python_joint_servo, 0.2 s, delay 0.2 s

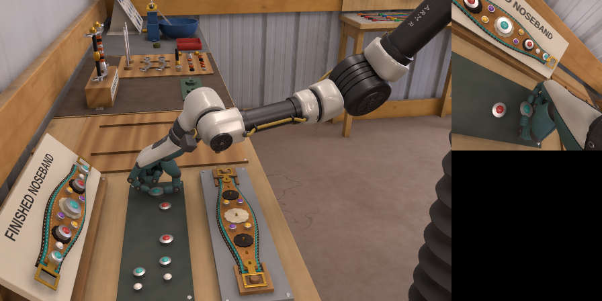R joints 14 31 67 11 -49 31, 487 -535 -3, 3 -2 -100, 82 -57 3, 17, tips 17 23 106, 17 67 107, 6 43 73, -10 40 64, -21 39 58. Torso joints 435. Base. Camera 749 207 498, -45 -77 -46, -86 51 0
arm.servo_j([0.239, 0.534, 1.172, 0.189, -0.851, 0.543])
arm.gripper.move(0.017)
arm.move_thumb(0.017, 0.023, 0.106)
arm.move_index(0.017, 0.067, 0.107)
arm.move_middle(0.006, 0.043, 0.073)
arm.move_ring(-0.010, 0.040, 0.064)
arm.move_little(-0.021, 0.039, 0.058)
torso.move(0.435)
base.move(0.000, 0.000, 0.000)

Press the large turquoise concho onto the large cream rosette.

arm.gripper.move(0.002)
arm.move_thumb(0.017, 0.029, 0.105)
arm.move_index(0.018, 0.062, 0.106)
arm.move_middle(0.006, 0.043, 0.068)
arm.move_ring(-0.010, 0.041, 0.060)
arm.move_little(-0.021, 0.040, 0.055)
